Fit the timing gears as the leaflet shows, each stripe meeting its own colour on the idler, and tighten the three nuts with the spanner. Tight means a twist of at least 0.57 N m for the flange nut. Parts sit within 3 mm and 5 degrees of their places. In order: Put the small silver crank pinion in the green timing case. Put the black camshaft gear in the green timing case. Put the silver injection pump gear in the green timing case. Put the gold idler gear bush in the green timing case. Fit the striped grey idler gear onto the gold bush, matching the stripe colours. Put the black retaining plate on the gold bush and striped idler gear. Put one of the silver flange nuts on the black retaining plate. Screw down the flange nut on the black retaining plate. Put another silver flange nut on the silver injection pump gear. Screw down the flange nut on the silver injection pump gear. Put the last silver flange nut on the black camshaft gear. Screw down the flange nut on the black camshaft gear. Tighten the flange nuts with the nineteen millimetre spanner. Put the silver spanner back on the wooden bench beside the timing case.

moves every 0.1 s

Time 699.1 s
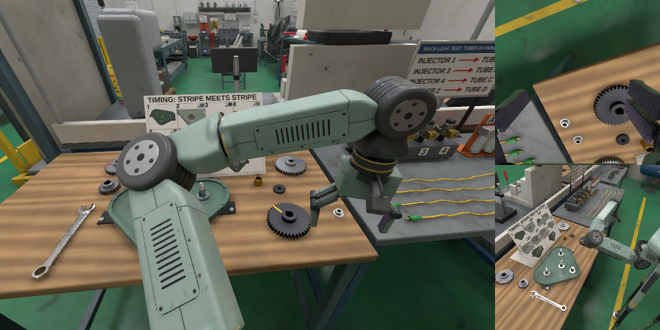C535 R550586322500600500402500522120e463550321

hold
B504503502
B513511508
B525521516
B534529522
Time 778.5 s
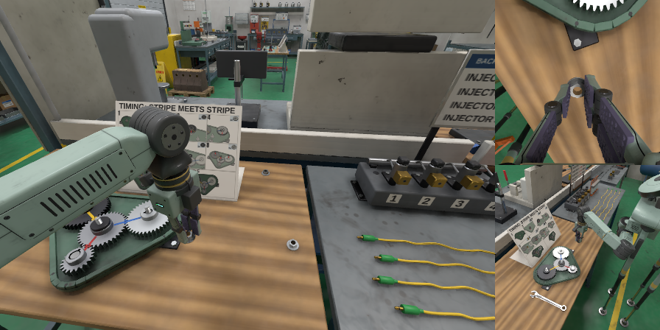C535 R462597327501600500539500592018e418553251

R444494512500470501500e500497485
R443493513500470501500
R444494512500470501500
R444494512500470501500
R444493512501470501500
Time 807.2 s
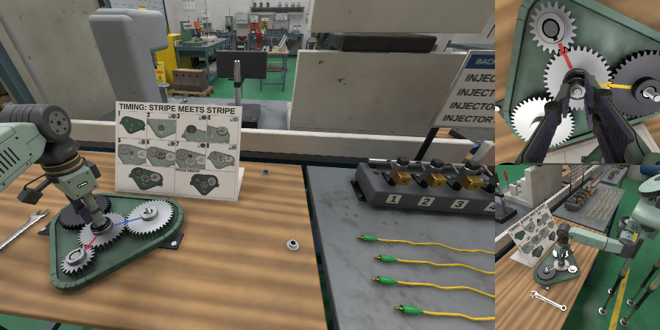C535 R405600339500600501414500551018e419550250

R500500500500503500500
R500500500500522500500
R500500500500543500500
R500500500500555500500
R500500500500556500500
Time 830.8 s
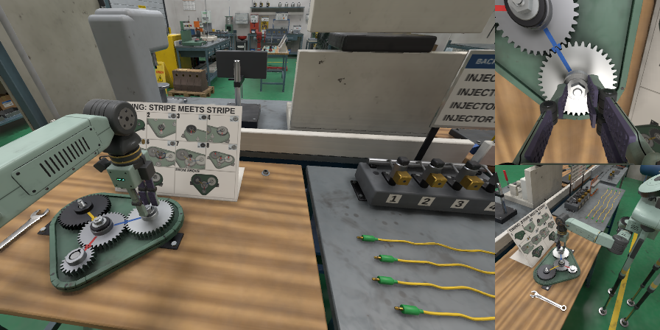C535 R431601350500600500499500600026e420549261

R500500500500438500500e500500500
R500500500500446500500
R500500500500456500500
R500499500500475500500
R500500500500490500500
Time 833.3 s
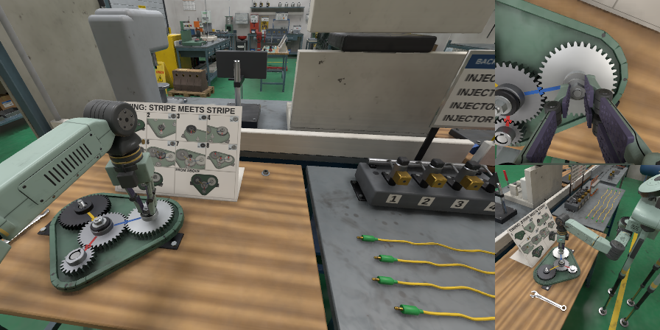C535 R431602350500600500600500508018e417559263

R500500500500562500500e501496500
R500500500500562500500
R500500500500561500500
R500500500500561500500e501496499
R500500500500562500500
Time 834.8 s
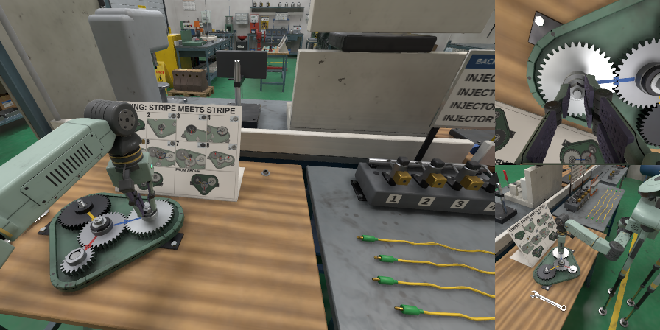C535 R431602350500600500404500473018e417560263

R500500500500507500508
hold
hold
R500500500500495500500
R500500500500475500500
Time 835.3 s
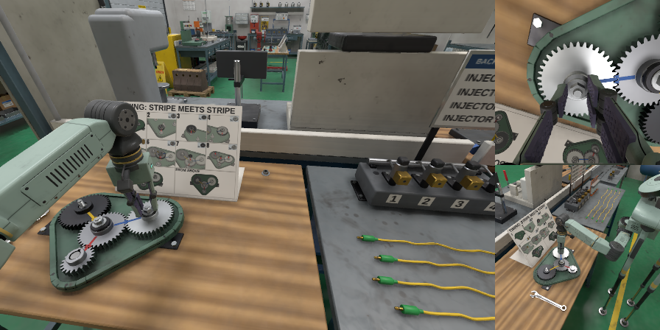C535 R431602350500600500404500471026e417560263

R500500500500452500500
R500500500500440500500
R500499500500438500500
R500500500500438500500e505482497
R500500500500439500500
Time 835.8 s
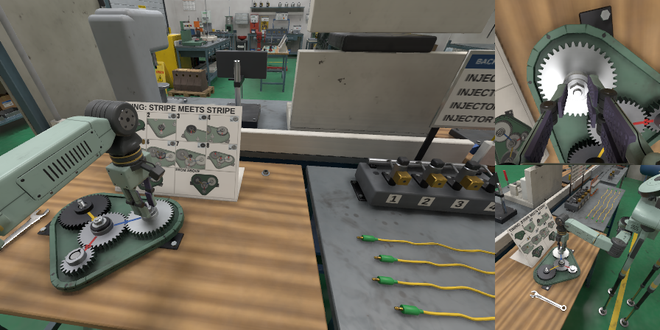C535 R431602350500600500480500402026e419554262

R500500500501438500500
R500500500501438500500
R500499500500437500500e501497499
R499499500500438500500
R500500500500438500500e498505500
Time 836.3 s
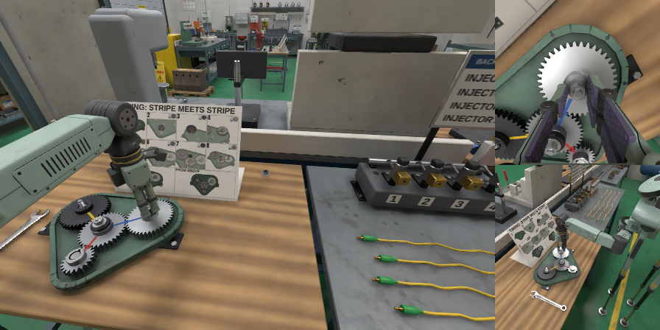C535 R431602350500600500579500439026e421549261

R500500500500438500500
R500501500500438500500e498505499
R499500500500437500500e500501500
R500500500500438500500
R500500500500437500500e500499500
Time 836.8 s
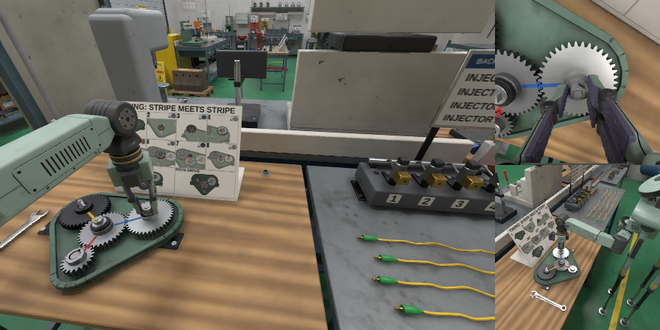C535 R431602350500600500589501545026e421548261

R500499500500438500500
R500500500500439500500e498504500
R500500500500438500500e500501500
R501501500500438500500e499504500
R500500500500438500500e500500500
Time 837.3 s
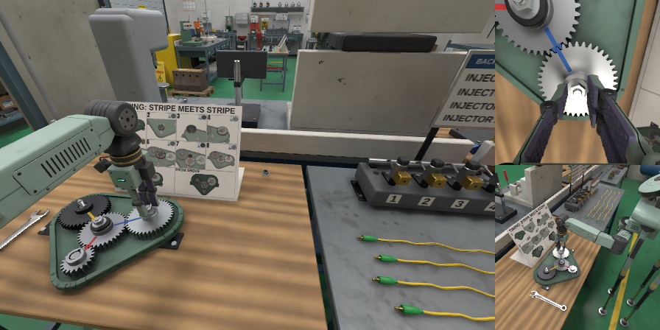C535 R431602350500600500498500600026e420549261

R500500500500440500500e501497499
R500500500500446500500e499502500
R500500500500457500500
R500500500500474500500
hold
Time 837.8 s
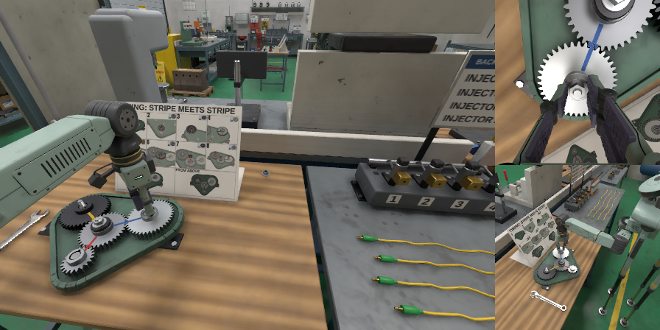C535 R431602350500600500431500572026e420549261

hold
hold
R500500500500500500489
hold
hold
hold
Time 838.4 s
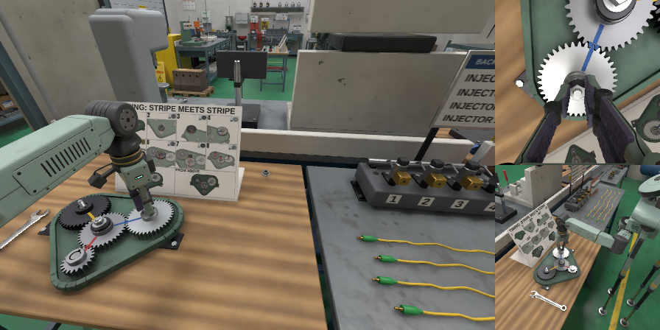C535 R431602350500600500431500572019e421549261

hold
hold
R500500500500513500500
R500500500500537500500e495514502
R500500500500555500500
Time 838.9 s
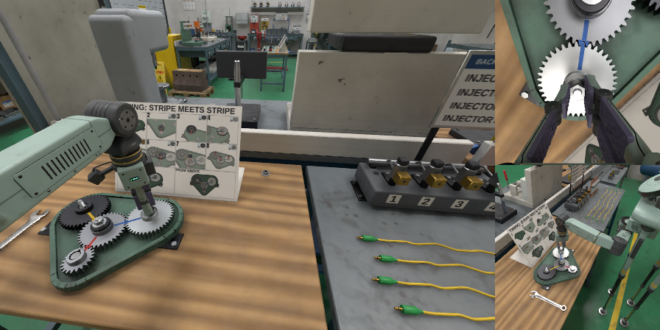C535 R431602350500600500459500591018e420551261

R500500500500562500500
R500500500500562500500
R500500500500562500500
R500500500500562500500
R500500500500561500500e499504501
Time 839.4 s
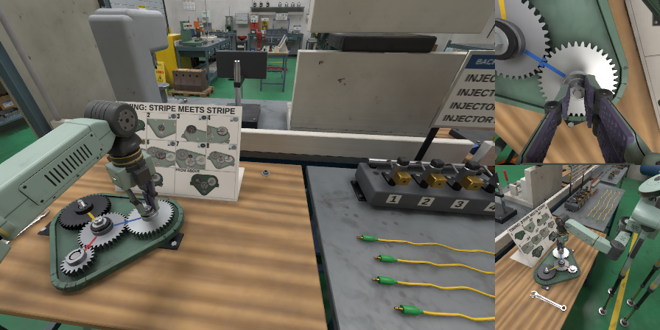C535 R431602350500600500565500576018e418559263

R500500500500563500500e500500500
R500500500500561500500
R500500500500562500500e500501501
R500500500500563500500e501496499
R500500500500562500500
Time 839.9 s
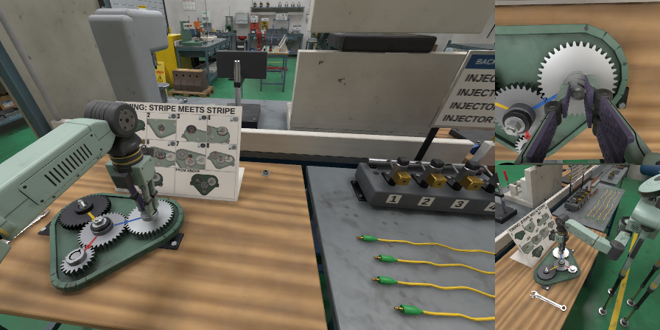C535 R431602350500600500597500475018e417559263

R500500500500562500500e500500500
R500500500500562500500e501496499
R500500500500561500500
R500500500500562500500e500501501
R500500500500563500500e500499499
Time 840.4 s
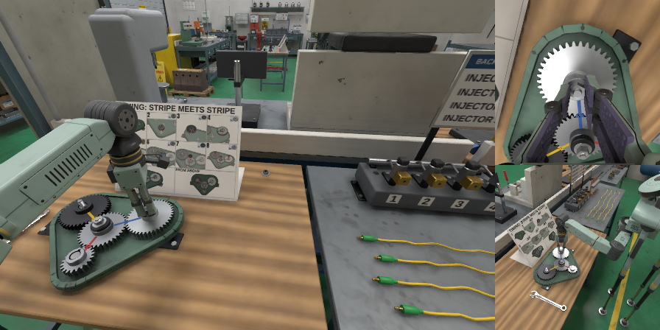C535 R431602350500600500520500402018e418559263

R500500500500563500500
R500500500500561500500e499503500
R500500500500563500500e501496499
R500500500500563500500
R500500500500556500500
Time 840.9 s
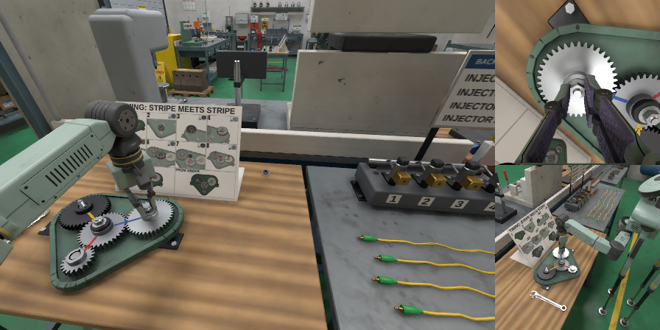C535 R431602350500600500421500439018e417559263

R500500500500543500500
R500500500500531500500
R500500500500519500500
R500500500500510500515
R500500500500504500508
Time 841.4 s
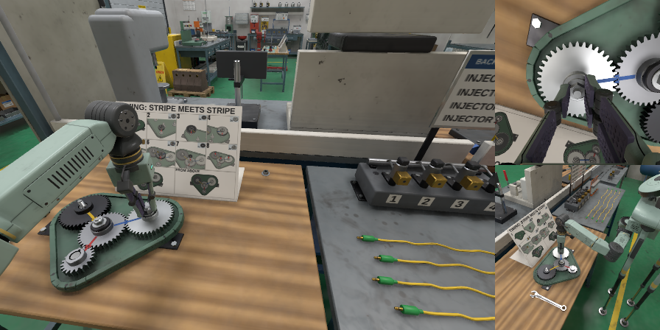C535 R431602350500600500403500476021e417562264

hold
hold
R500500500500486500500
R500500500500463500500
R500500500500445500500
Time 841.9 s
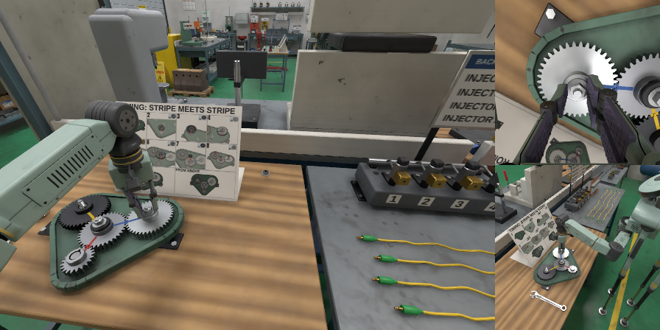C535 R431602350500600500416500446026e417561264

R500500500500440500500e503485495
R500500500501437500500
R500500500501438500500
R500500500500439500500
R500500500500437499500
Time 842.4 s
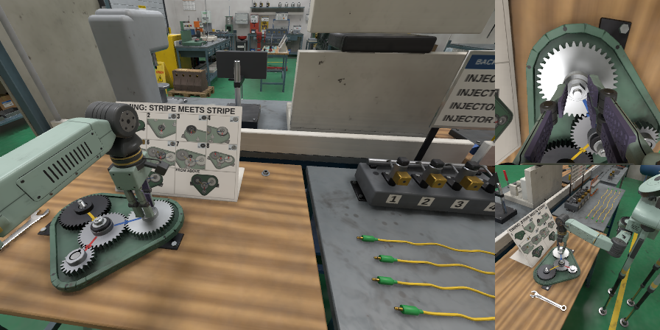C535 R431602350500600500513500401026e419554262

R500499500500437500500
R500499500500438500500e503492498
R500500500500439500500e501497499
R500500500500438500500e500499499
R500500500500438500500e500500500
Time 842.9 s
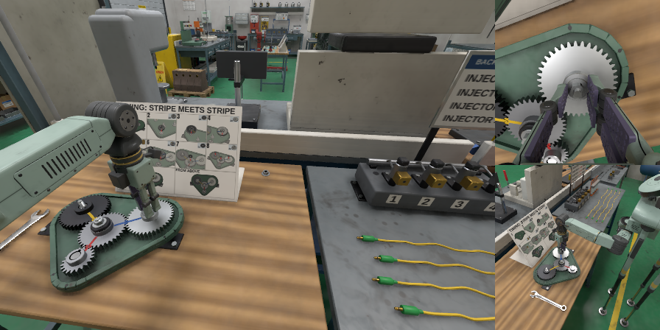C535 R431602350500600500595500469026e420550261

R500500500500438500500
R500500500500439500500e500501499
R500499500500439500500e499501499
R500501500500439500500e499502500
R499500500500438500500e500500500
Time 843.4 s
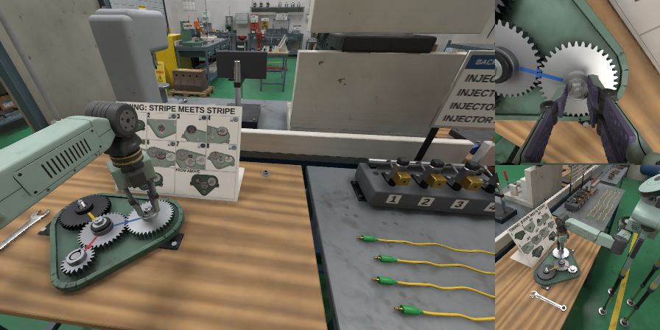C535 R431602350500600500569500572026e420549261

R500500500500438500500e501498499
R500499500500438500500e499502500
R500500500500437500500
R500501500500439500500e499503500
R500500500500444500500e499503500
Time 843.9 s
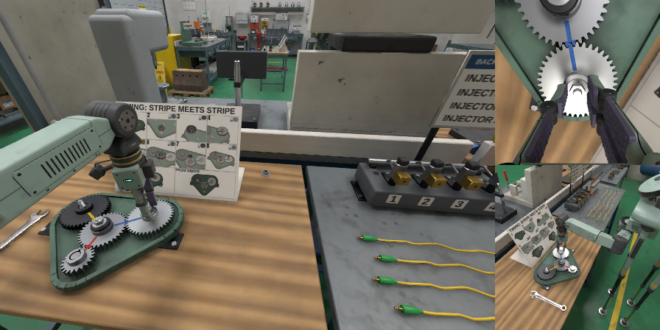C535 R431602350500600500467500594026e420549261

R500500500500449500500
R500500500500464500500
R500500500500483500500
R500500500
hold
hold
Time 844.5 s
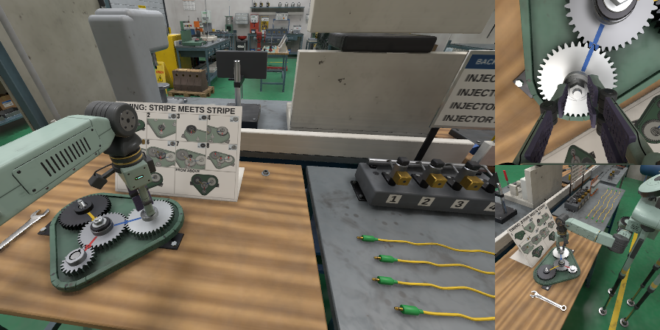C535 R431602350500600500431500572026e421547261

R500500500500500500487
hold
hold
hold
hold
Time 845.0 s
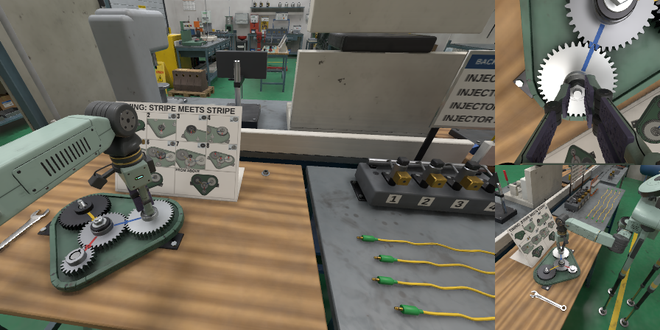C535 R431602350500600500431500572018e421547261

hold
R500500500500501500494
hold
R500500500500511500500
R500500500500531500500
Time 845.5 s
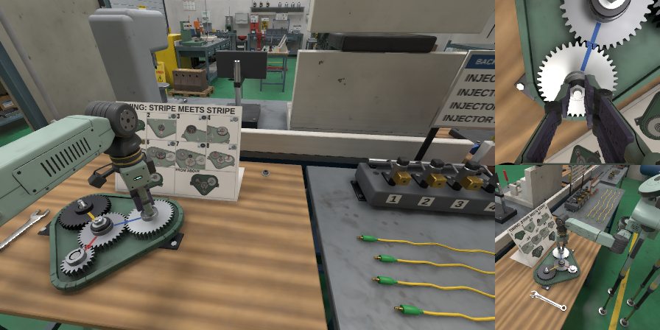C535 R431602350500600500439500579018e421548261

R500500500500547500500
R500500500500553500500
R500500500500553500500
R500500500500552500500
R500500500500552500500
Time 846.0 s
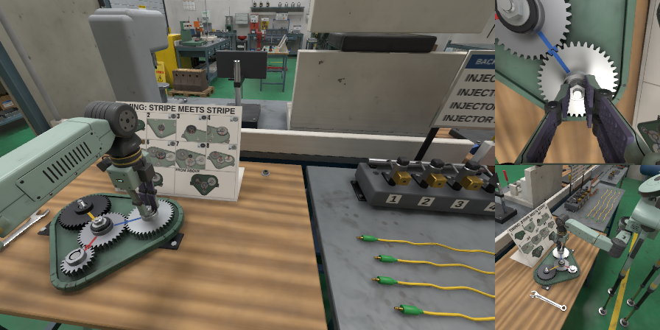C535 R431602350500600500529500596018e419554262

R500500500500552500500
R500500500500553500500
R500500500500553500500
R500500500500552500500e500500500
R500500500500552500500
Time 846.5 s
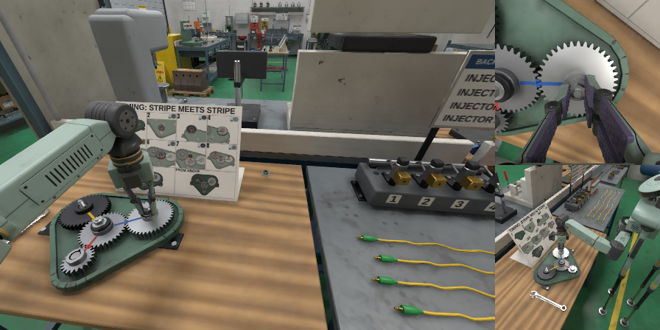C535 R431602350500600500595500532018e417559263

R500500500500553500500
R500500500500552500500e500501501
R500500500500552500500e501495498
R500500500500552500500
R500500500500553500500
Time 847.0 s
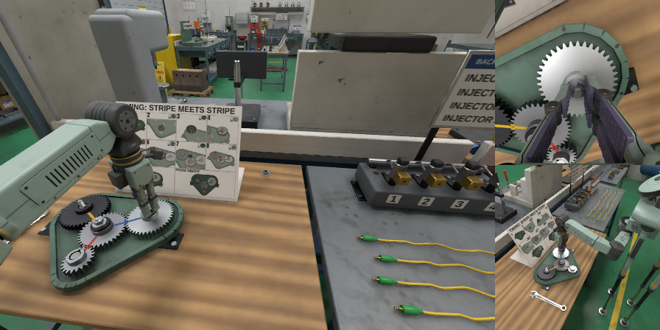C535 R431602350500600500581500441018e417559263

R500500500500553500500e501496499
R500500500500552500500
R500500500500553500500e500501500
R500500500500549500500
R500500500500542500500e500498499
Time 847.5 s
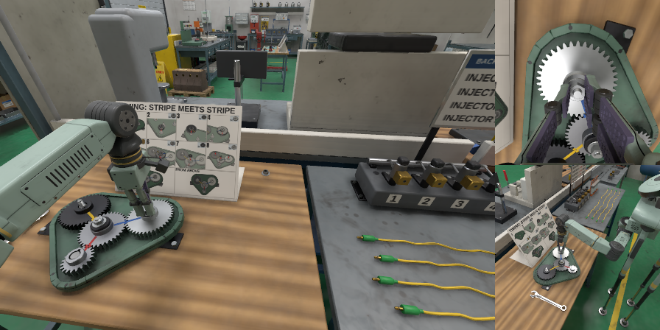C535 R431602350500600500503500400018e417560263

R500500500500535500500e502491498
R500500500500526500500
R500500500500518500500
R500500500500513500500
R500500500500509500500
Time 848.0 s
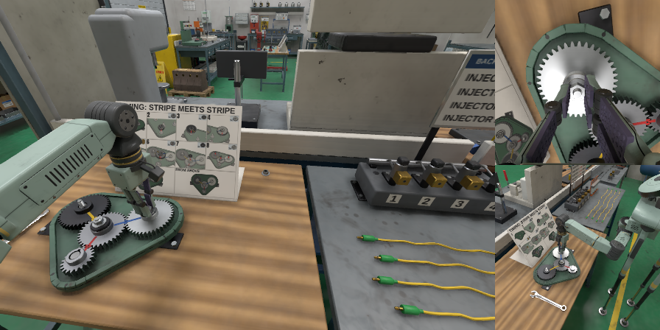C535 R431602350500600500465500406018e418559263

R500500500500505500500
R500500500500503500500
hold
hold
R500500500500501500515
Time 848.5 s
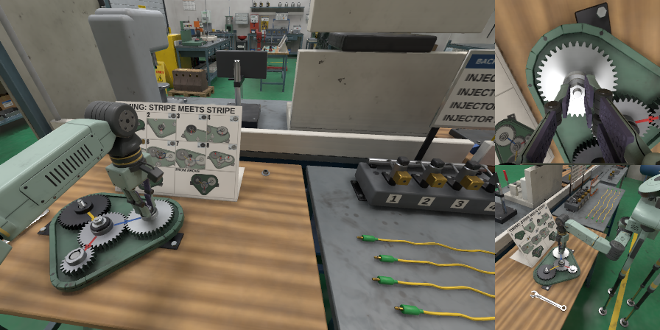C535 R431602350500600500462500407018e417559263

R500500500500501500513
hold
hold
hold
hold
R500490500
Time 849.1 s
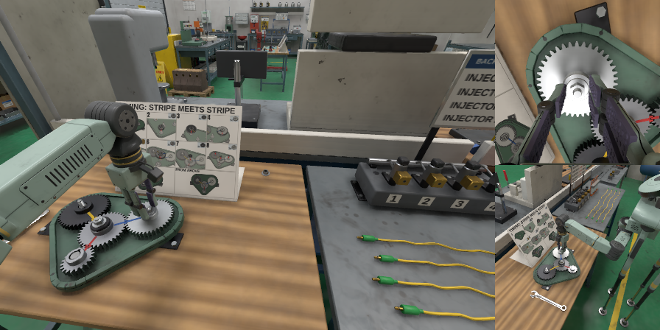C535 R431602350500600500462500408031e417559263

R502481501
R510479503
R520484506500499500503
R535492511
R548499515500499500500
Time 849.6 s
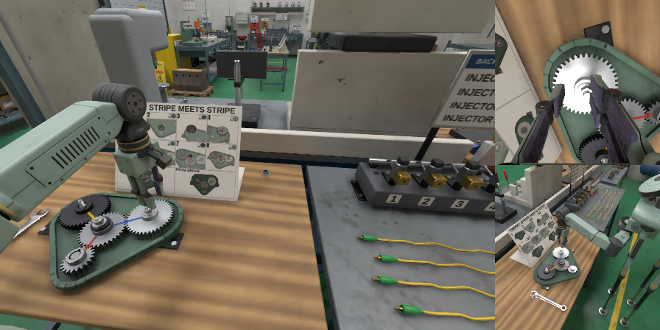C535 R440594353500600500462500407034e420554267

R555503517500499500500
R558504518500499500500
R558504518500499500500
R557504518
R556503518500499499500
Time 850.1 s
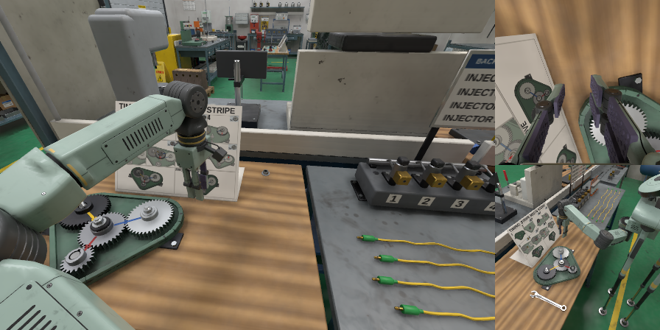C535 R469596362499600500464500407034e427551284

R558503518500499499503
R556504518501498500500
R557504520
R554504525
R550504531500499499500
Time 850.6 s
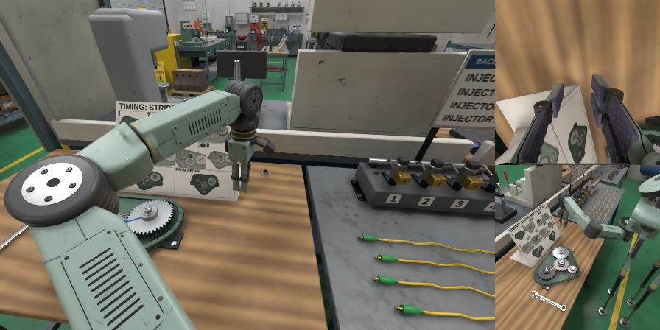C535 R499598373499600500466500406037e442550304

R540504541500498499500
R531504549501498499503
R522504555501499500500
R514506557501499500500
R509511552
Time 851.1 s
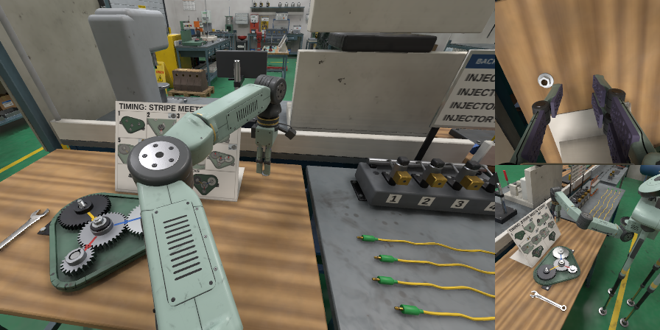C535 R515600398500600499469499405040e467554324

R506517544
R503521527
R500521513
R498514504
R499505501
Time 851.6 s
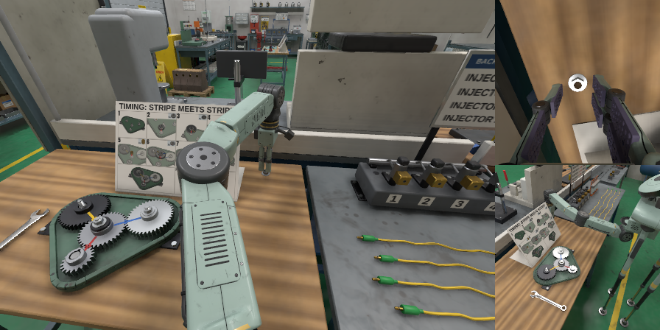C535 R517609411500600500469500405040e478560330

R499501500
hold
R499500500500499500500
hold
R499503500500499500496
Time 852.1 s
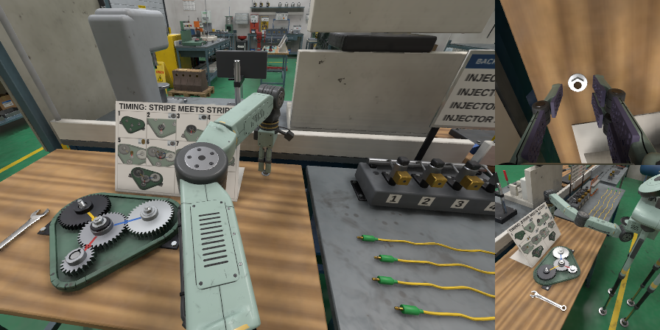C535 R517609411500600500470500405040e478560330

R499508500500499500500
R499513500500499500490
R500514500500499500500
R500510500500499500500
hold
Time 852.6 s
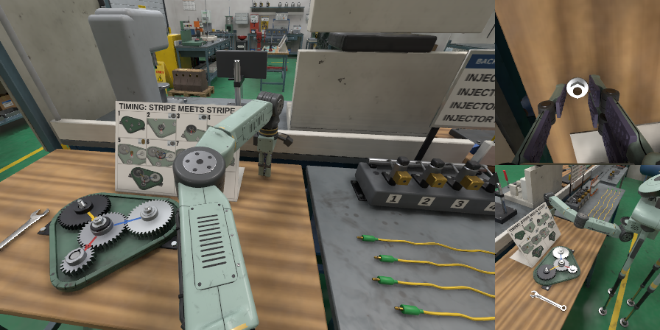C535 R516615411500600500472500404030e476563330

hold
R500500500500500500496
hold
R500500500500500500488
hold
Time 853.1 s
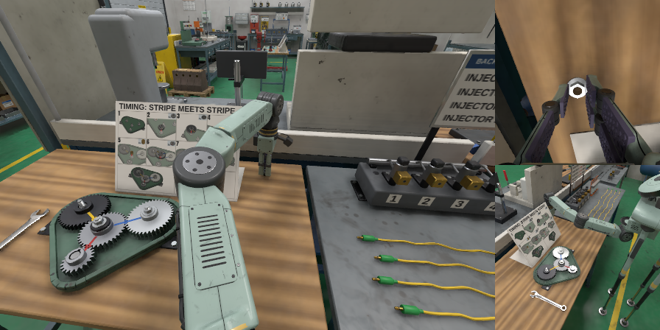C535 R516615411500600500472500404019e476563330

hold
hold
hold
R500500500500500500495
hold
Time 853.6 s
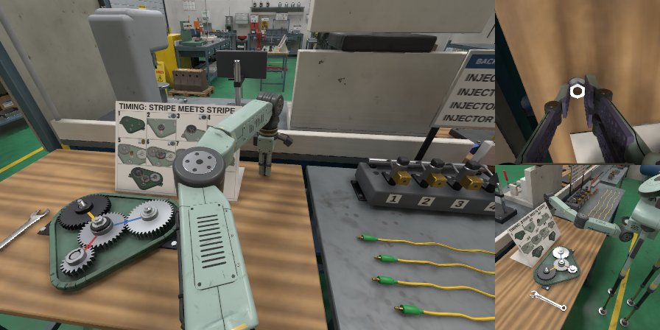C535 R516615411500600500472500404018e476563330

hold
R500489500
R500477498500498500500
R498466490500493500500
R496464480500486500500
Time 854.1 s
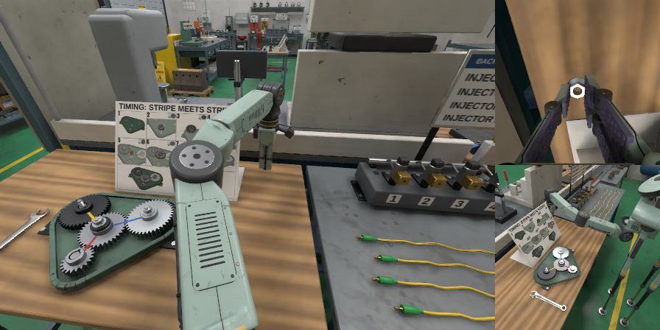C535 R516605408500600500479500402018e476559329

R494474465500476500500
R492488453499467500500e458478473
R490496445499461500500
R490497441499459499500e456486467
R488497443499459499500e459494468
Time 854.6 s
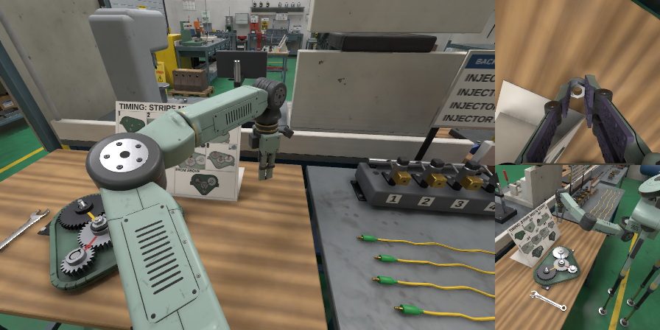C535 R511599382500600502541502409018e455548315

R483498446498457499500e461501469
R476497453498456499500e464502468
R468497460498454499500e467497464
R460497470499455500500e469502465
R453497478499455500500e472504465
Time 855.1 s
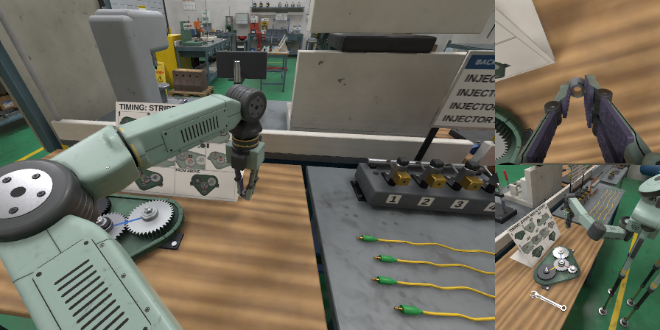C535 R495598361500600501594501465018e436548296

R447498488499457500500e477501465
R442497494499457500500
R442497498499459500500
R441497499500459500500e488496471
R441497499500459500500e486508477
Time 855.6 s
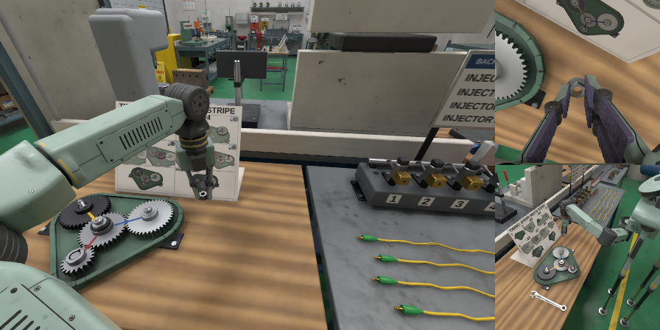C535 R465596358500600500592499540018e427546279

R442497499500460501500e488509481
R441498499500459501500
R442497498500460501500
R442497498500460500500
R442497499500460500500
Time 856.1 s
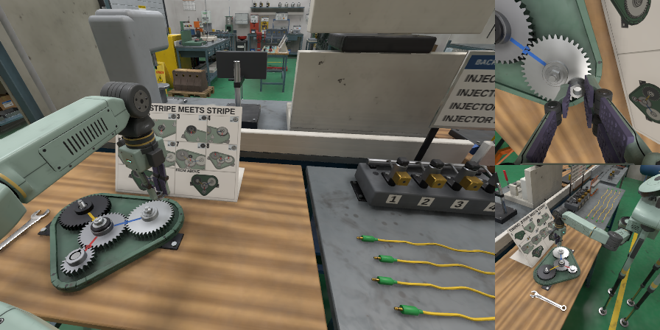C535 R435595358501600500540500592018e423548270

R440497499500459501500e498501495
R442497499500460501500e496510500
R442497499500460501500e498509503
R441498499500459501500
R442497499500460501500
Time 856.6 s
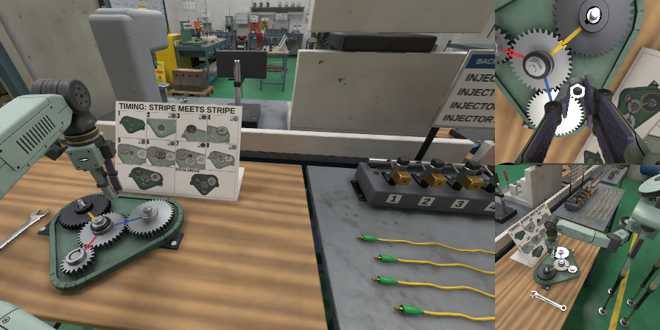C535 R404593357501600500468501595018e422550270

R443497499500461501500
R449498500500465501500
R460500500500472501500
R475507501500482502500
R487513501500491502500
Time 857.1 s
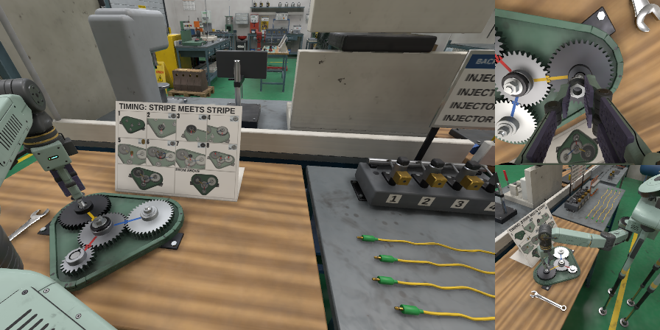C535 R383594356500600500426500567018e424552278

R496511501
hold
hold
hold
R500500501
hold
